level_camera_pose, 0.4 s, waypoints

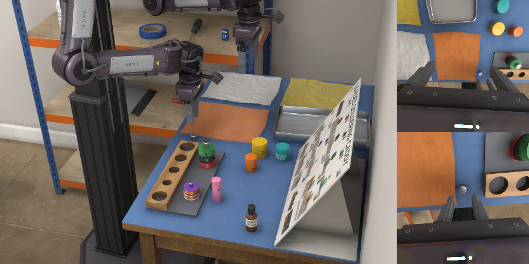R -55 890 1486, 0 100 0, -29 0 -96, 34. L 119 731 1530, 0 100 0, -37 0 -93, 110. Base. Camera 1755, -2 54 84, 100 4 0
R486723622500600500471500404034 L530683633500600500463500407110 B500500500

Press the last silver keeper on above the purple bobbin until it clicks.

R486727622500600500471500404034
